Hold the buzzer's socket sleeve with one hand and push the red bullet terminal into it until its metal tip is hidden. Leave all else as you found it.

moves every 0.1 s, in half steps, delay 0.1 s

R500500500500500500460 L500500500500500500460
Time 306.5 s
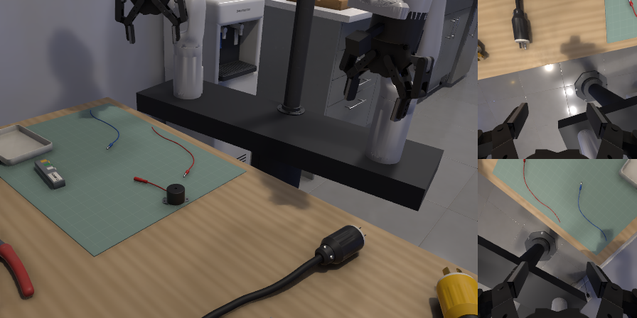C529 R459560480507599492400507504085e452459562 L559563412494600497439499579085e589457485

R504504492500502500460 L494502499498504501460
R510512480501502502460 L483504498496510501460
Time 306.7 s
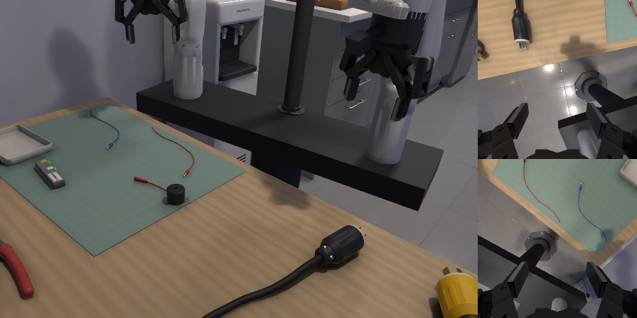C529 R459560479507599492400507505085e452459561 L558563412493600496440499580085e589457485

R516524459503504500500 L466510496493522501500
R525534438501508502460 L449514494490534503500
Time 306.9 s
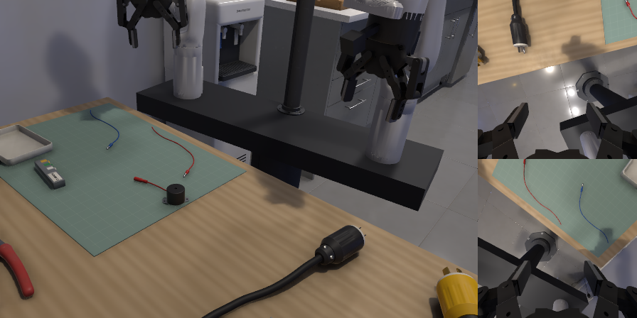C529 R461563475507600493400507506066e451461556 L555564412492600494446501584075e589457485

R531544423502510503460 L438518492485540504460
R536546416502508503473 L433518492484544505462
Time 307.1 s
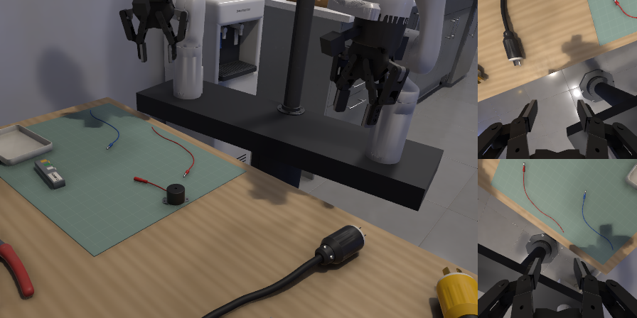C529 R465567467505600494401506510045e451465547 L548566411490599491460505591047e588457484

R536548413504510502500 L428520492482546506500
R538548412502510503500 L428520492482546506500
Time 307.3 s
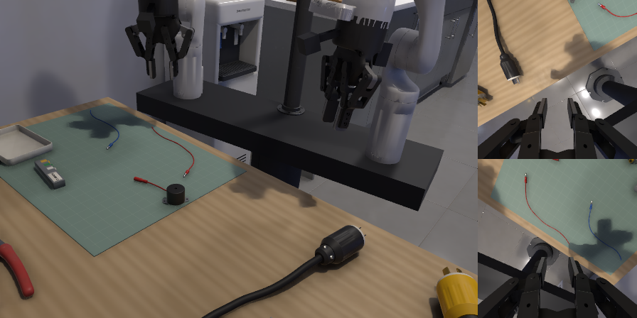C529 R468572457505600495401505514024e453470536 L540568410486598487476510597023e586458484

R538548412502510503500 L428518492484546505500
R535548412502510503500 L429520494484546505500
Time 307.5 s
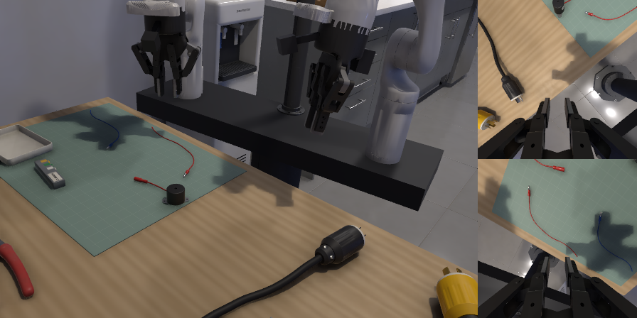C529 R473577448503600497402504518024e456477525 L532570409482597484494516599023e585458482

R533550416502510503500 L433520492483544508500
R536546419502510503500 L437522494485542507500
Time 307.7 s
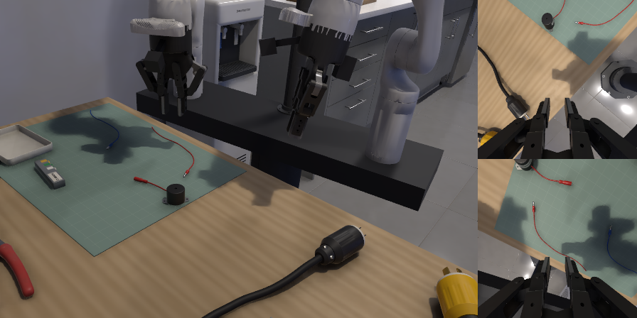C529 R476583438502600498402503522024e459486515 L525572408477595481510522597023e583459480

R529540427502508503500 L447520493486536505500
R526536436502506503500 L456520496490530503500
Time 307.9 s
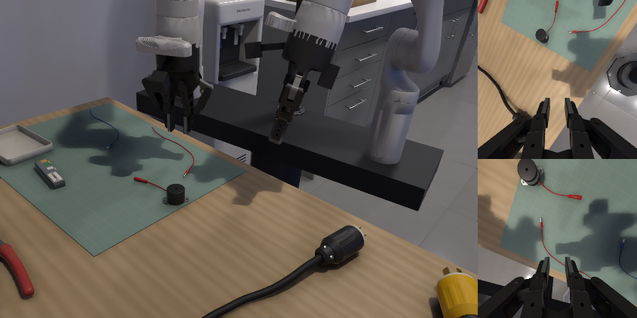C529 R480588430501600500403501525024e463495507 L518575408473594480524527593023e581460478

R520528451500506503500 L472516497492520503500
R515520468 L484508495495510504500
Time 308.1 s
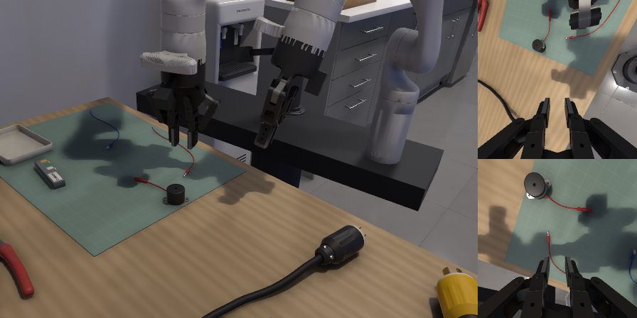C529 R482591425500600500404500527024e467503501 L515577407470593480531530590023e580461476

R506508482500502500500 L493504498498504501500
R501502492
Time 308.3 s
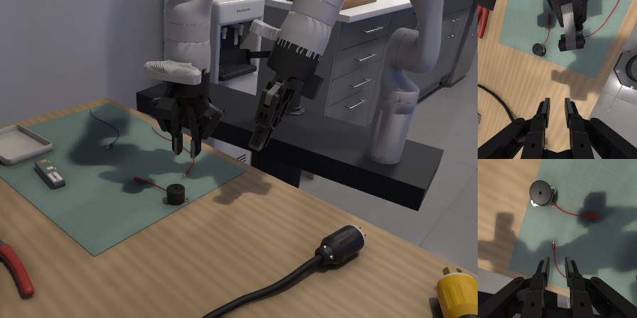C529 R483592423500600501404500528024e468506499 L514577407469593480533530590023e580461475

R500502497
hold
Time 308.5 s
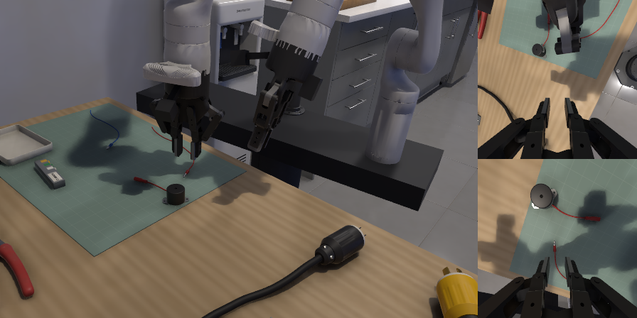C529 R483592422500600501404500528024e468507499 L514577407469593480533530590024e580461475

hold
hold
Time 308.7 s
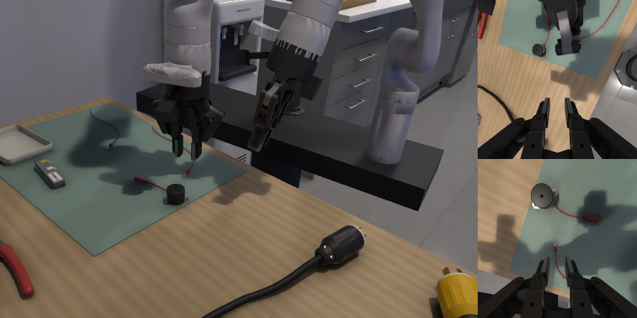C529 R483592422500600500404500528024e468507499 L514577407469593480533530590024e580461475

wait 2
R502512499500498500500
R504524499500496500500
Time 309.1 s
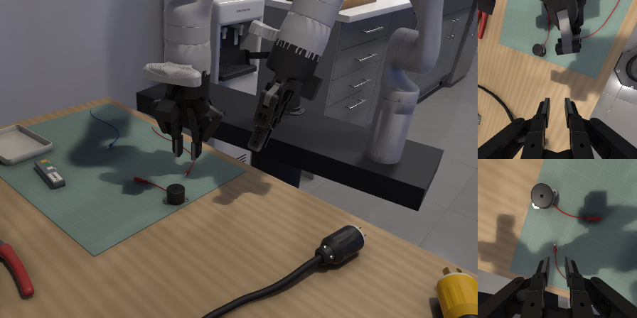C529 R483592422500600500404500528024e468507499 L514577407469593480533530590024e580461475

R506532501500494500500
R506528501
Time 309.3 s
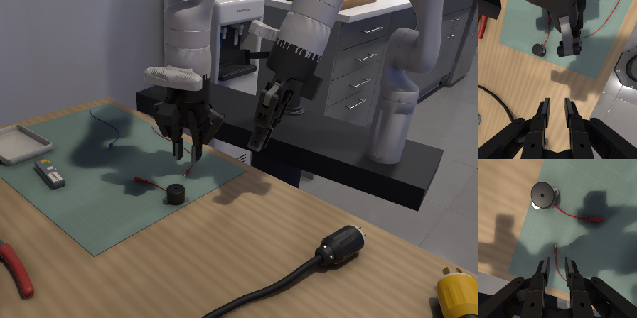C529 R484596422500600501403500526024e468508498 L514577407469593480533530590023e580461475

R503520500 L498500501500502500500
R500514500500500500475
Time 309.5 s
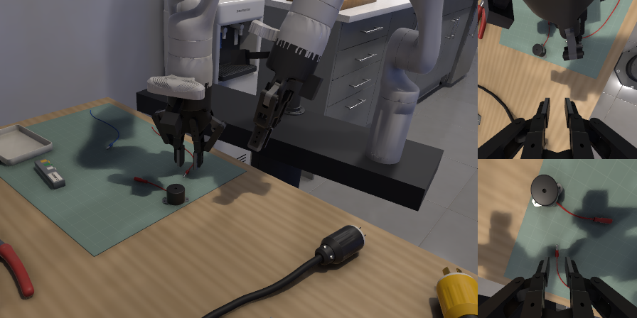C529 R484598422500600500403500525024e468508498 L514577407469593480533530589023e580461475

R497508500 L500500500
hold
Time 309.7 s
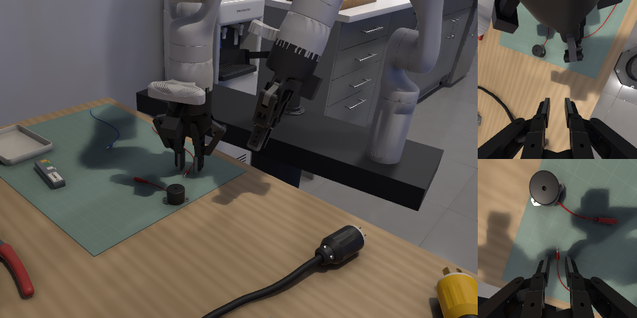C529 R484600422500600500403500525024e468508498 L514577407469593480533530589023e580461475

hold
hold
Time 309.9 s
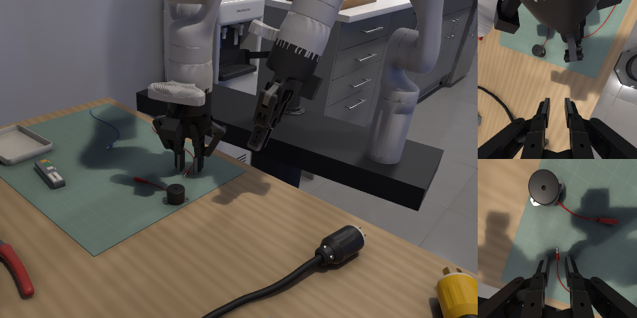C529 R484600422500600500403500525022e468508498 L514577407469593480533530589023e580461475

R500502500
hold
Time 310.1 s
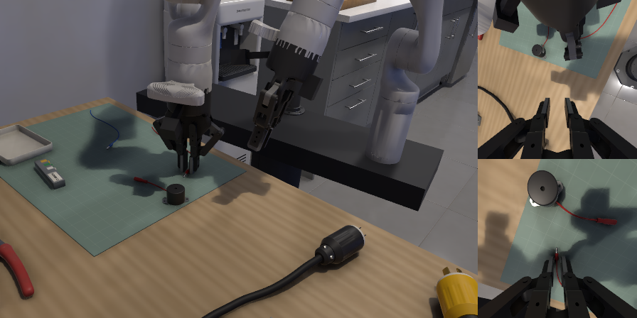C529 R484600422500600500403500525005e468508498 L514577407469593480533530589023e580461475

hold
hold
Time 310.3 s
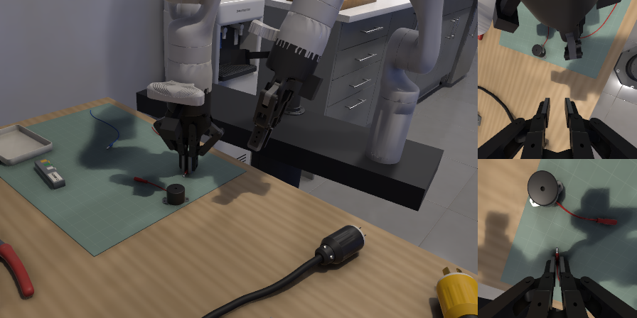C529 R484600422500600500403500525004e468508498 L514577407469593480533530589023e580461475

R498498501500496500500
R492492503500492500500
